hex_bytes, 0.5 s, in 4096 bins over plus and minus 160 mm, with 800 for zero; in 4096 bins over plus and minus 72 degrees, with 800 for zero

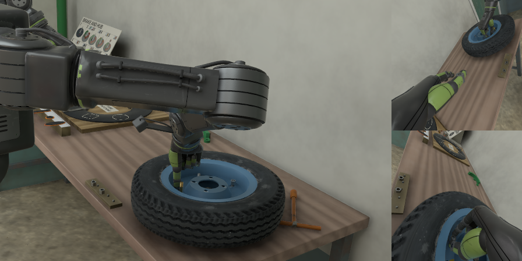R -9 520 1060, -1 100 0, 0 0 100, 2, tips 15 34 124, 16 58 126, 7 45 64, -10 42 58, -22 41 52. L -367 355 1355, 0 100 -2, -100 0 1, 32, tips 68 -88 86, 32 -130 110, 5 -139 115, -21 -130 111, -46 -110 96. Base. Camera 607, 2 34 94, 100 -7 0

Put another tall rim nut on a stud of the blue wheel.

7FB803839800800800FFF7F77D180D7F9826811800800800800800800800800800800800800800800800AB0800800800800800800800800800800800800800800800800800800
